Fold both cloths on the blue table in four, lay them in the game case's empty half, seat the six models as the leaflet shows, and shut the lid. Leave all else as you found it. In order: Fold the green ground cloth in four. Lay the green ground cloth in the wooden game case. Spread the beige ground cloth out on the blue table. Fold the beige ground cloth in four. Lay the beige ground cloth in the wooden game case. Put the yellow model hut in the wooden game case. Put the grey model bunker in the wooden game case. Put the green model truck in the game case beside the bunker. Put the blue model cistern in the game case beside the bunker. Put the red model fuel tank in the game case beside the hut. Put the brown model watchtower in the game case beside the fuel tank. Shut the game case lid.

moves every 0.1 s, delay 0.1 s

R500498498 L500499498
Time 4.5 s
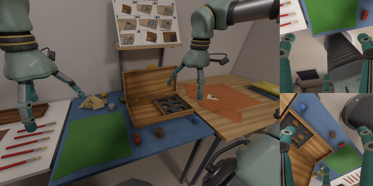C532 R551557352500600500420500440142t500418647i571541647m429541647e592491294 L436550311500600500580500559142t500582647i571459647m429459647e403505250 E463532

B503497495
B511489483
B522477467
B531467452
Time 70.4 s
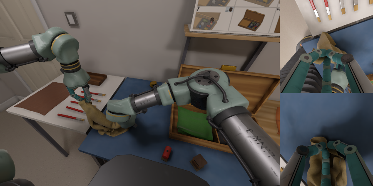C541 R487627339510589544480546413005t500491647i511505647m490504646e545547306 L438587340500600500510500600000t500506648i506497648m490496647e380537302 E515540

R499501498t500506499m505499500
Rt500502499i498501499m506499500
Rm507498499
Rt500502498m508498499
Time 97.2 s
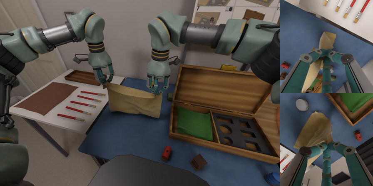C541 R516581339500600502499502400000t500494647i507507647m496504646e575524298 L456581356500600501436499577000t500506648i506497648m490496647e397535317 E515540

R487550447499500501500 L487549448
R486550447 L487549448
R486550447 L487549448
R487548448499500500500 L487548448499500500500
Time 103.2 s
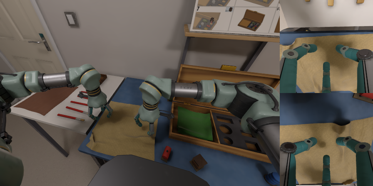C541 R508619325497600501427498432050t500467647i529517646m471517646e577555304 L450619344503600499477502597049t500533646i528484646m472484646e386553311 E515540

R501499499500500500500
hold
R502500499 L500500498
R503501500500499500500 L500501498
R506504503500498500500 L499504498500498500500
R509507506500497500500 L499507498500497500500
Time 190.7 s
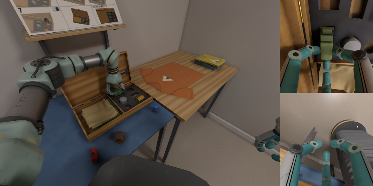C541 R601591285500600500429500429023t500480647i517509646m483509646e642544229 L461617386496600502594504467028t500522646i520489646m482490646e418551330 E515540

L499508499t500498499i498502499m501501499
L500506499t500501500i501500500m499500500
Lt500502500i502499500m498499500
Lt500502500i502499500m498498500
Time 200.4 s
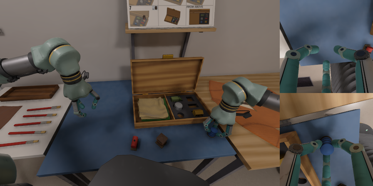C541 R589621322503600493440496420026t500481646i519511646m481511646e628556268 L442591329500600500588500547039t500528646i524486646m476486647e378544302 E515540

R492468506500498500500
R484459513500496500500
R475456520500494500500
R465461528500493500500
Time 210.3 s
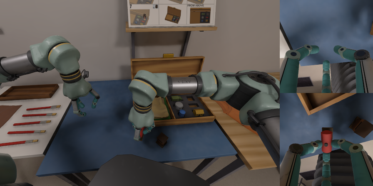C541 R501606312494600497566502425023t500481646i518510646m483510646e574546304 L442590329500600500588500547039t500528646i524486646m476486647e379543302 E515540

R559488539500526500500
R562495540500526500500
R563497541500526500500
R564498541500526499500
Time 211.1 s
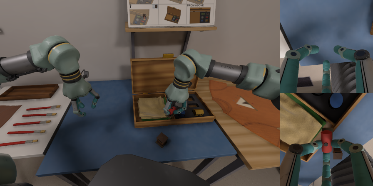C541 R538601337493600500516501401023t500481646i518510646m484509645e598543294 L442590329500600500588500547039t500528646i524486646m476486647e378543302 E515540

R564499540500525500500
R563500540500525500500
R562502540501525499500
R558508537501524499500
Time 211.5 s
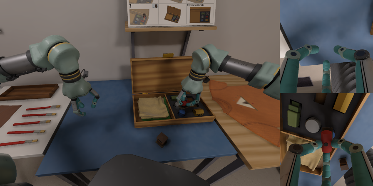C541 R561601352493600502484501401023t500481646i518510646m484509645e603544291 L442590329500600500588500547039t500528646i524486646m476486647e378543302 E515540

R551514533501522499500
R540520525501517499500
R528522517501512500500m506497498
R516520508
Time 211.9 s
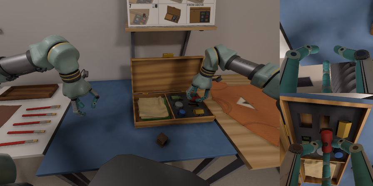C541 R576606363494600504462501407023t500481646i518510646m484509645e601548293 L442590329500600500588500547039t500528646i524486646m476486647e378543302 E515540

R508515503
R503509500t500506497i492494496m505497498
R501504499500501499500t500504498i493495497m503498499
hold
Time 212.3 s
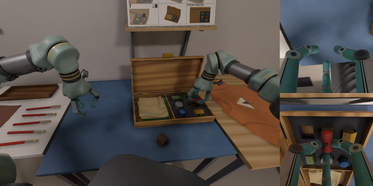C541 R579611364494600504459502409023t500481646i518510646m483510646e601551293 L442590329500600500588500547039t500528646i524486646m476486647e378543302 E515540

hold
Rm503499499
hold
hold
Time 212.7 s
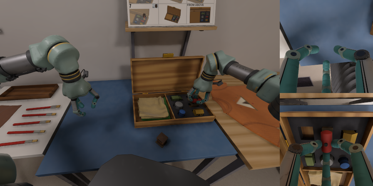C541 R579611365495600504458502409024t500481646i518510646m483510646e600551293 L442590329500600500588500547039t500528646i524486646m476486647e378543302 E515540

hold
R499499498501500501500
R498499498
R497499498502500501500
hold
R498499498
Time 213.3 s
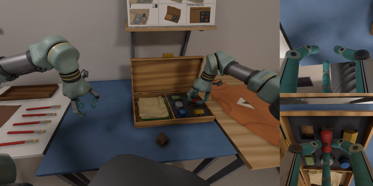C541 R578611365494600505458502409024t500481646i518510646m483510646e601551293 L442590329500600500588500547039t500528646i524486646m476486647e378543302 E515540

hold
R499501498
R500504498
R500507498t501505498i493494496
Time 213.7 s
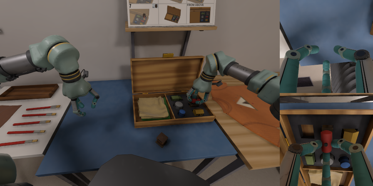C541 R578611365494600506458503409024t500481646i518510646m483510646e601551293 L442590329500600500588500547039t500528646i524486646m476486647e378543302 E515540

R500510498
R500512499
R500513499
R500511499t500504498i495496497m502499499
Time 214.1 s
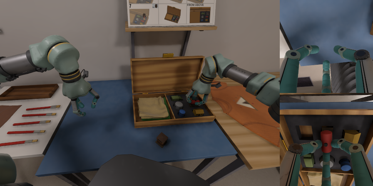C541 R578615364494600506458503409024t500481646i518510646m483510646e601553293 L442590329500600500588500547039t500528646i524486646m476486647e378543302 E515540

R500510498t500501499i498498499m501500500
R499508498t500499500i500501500m499501500
R499507498t500498500i502501500m497501500
Rt500497500i503502500m496502500
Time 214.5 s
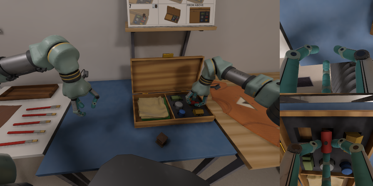C540 R578617365494600507458503409025t500479646i519510646m483510646e601555293 L442590329500600500588500547039t500528646i524486646m476486647e378543302 E515540

R500503498500501500500t500497500i503501500m496502500
hold
R501498498i501501500
Rt500499501m499501501
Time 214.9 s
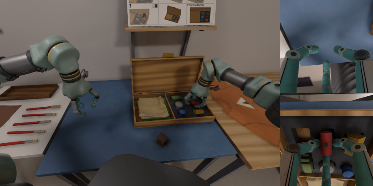C541 R578619364494600506457503410033t500476646i522512646m479512646e601556293 L442590329500600500588500547039t500528646i524486646m476486647e378543302 E515540

Rt500499501i501501501m499501501
R501498499m499501501
R502498499t500499500
R504498499
R506499499
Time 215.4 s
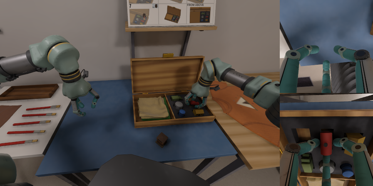C541 R578618365494600506457503410036t500474647i523513647m477513647e601556293 L442590329500600500588500547039t500528646i524486646m476486647e378543302 E515540

R507499499
R507499499
R506499499
hold
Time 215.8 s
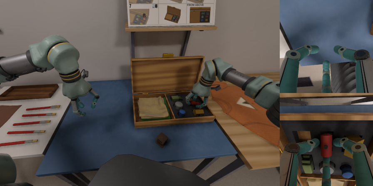C541 R580618365494600506457503410037t500474647i523513647m477513647e602556293 L442590329500600500588500547039t500528646i524486646m476486647e378543302 E515540

hold
R499499498
R496499498
R494499497
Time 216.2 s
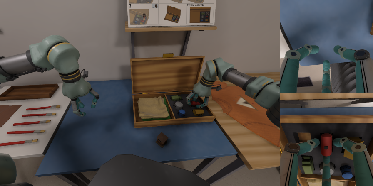C541 R580618365494600506457503410037t500474647i523513647m477513647e602556293 L442590329500600500588500547039t500528646i524486646m476486647e378543302 E515540

R494499498
R495498498
hold
hold
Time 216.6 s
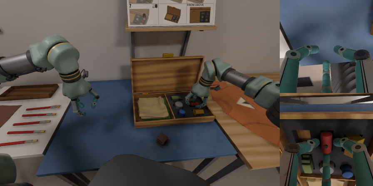C541 R579619365494600506457503410037t500474647i523513647m477513647e601556293 L442590329500600500588500547039t500528646i524486646m476486647e378543302 E515540

hold
hold
R500495498
R500490498500499500500t500496500i503502500m497502500
R497481495501496500500t500488500i510506500m490506500
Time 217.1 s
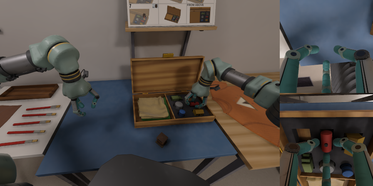C541 R578617365494600506457503410038t500473647i523513647m477513647e601555293 L442590329500600500588500547039t500528646i524486646m476486647e378543302 E515540

R493475490502492500500t500489500
R484471481503484499500
R476472472504475498500
R467477463505467496500
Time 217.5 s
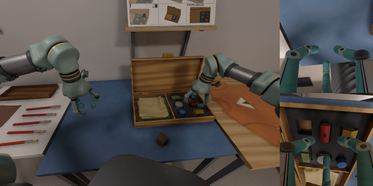C541 R575611361494600508467506406059t500462647i532518647m468519647e604551291 L442590329500600500588500547039t500528646i524486646m476486647e378543302 E515540

R461484457505461495500
R456491452506458493500
R454495450506457492500
R453498449506457492500
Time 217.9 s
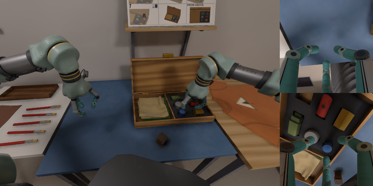C541 R562606349497599512509512401060t500462647i533519647m467519647e609546287 L442590329500600500588500547039t500528646i524486646m476486647e378543302 E515540

R453498449505456492500
R453499449505456492500
R454499449505456492500
R454500449505456491500e484491511
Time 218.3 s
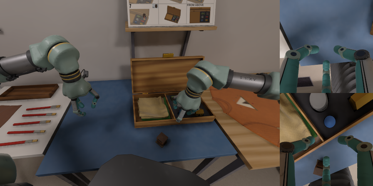C541 R547606333499598518555515418060t500462647i533519647m467519647e609543287 L442590329500600500588500547039t500528646i524486646m476486647e378543302 E515540

R454501450505457491500
R457502453505460491500
R462503458504464491500
R470504466503472492500
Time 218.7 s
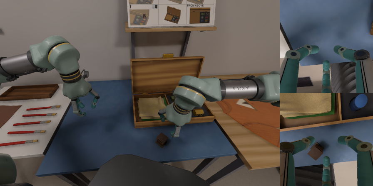C541 R533607319500597523587512452060t500462647i533519647m467519647e602540291 L442590329500600500588500547039t500528646i524486646m476486647e378543302 E515540

R479503475503480494500
R488502485502488497500
hold
R499500497500498500500
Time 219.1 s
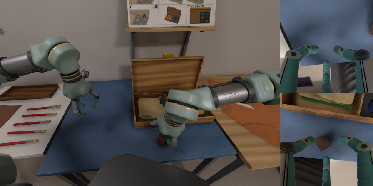C541 R526608311501596526596507474060t500462647i533519647m467519647e594537295 L442590329500600500588500547039t500528646i524486646m476486647e379543302 E515540

hold
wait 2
R500500498
R500503498
R499507498500499500500
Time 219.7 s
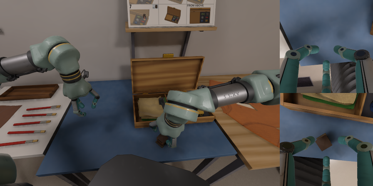C541 R526608311500597526596507474060t500462647i533519647m467519647e594537295 L442590329500600500588500547039t500528646i524486646m476486647e378543302 E515540

R499512498
R499516499
R499519499
R500519499
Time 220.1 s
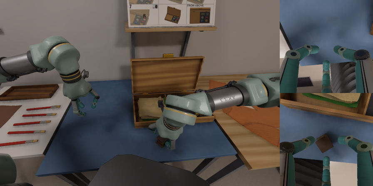C541 R525612311500597526597507475060t500462647i533519647m467519647e594539296 L442590329500600500588500547039t500528646i524486646m476486647e378543302 E515540

R501518498t500505500i496498500m504498500
R501513498t500512500i489494500m511494500
R501510498t500512500i489494500m511494500
Rt500513500i489494500m511493500
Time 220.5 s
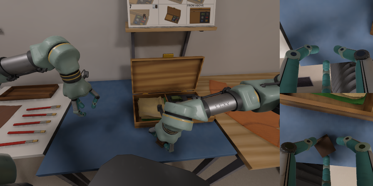C541 R525618311500597526597507475047t500469647i527516647m473516647e593544297 L442590329500600500588500547039t500528646i524486646m476486647e378543302 E515540

Rt500502500i488493500m500499500
Rt500503498i497498498m504496498
Rt500507497i495497496m508493496
Rt500511495i492496494m513491494
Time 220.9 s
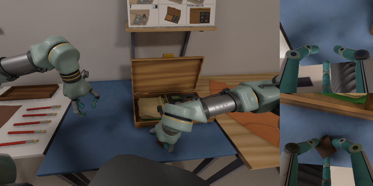C541 R525619311500597526597506475038t500472647i521511647m476515647e593545297 L442590329500600500588500547039t500528646i524486646m476486647e378543302 E515540

Rt500509497i493497497m510493496
Rt500507497i496498498m508494497
Rt500506498m507493497
hold
Rm507492497
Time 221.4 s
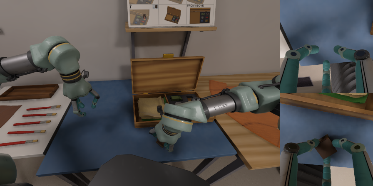C541 R525619311500597526597507475036t500473646i520512646m477515646e593545297 L442590329500600500588500547039t500528646i524486646m476486647e378543302 E515540

hold
R500495499
R501489500
R503479503500501500500
R507470507500503500500
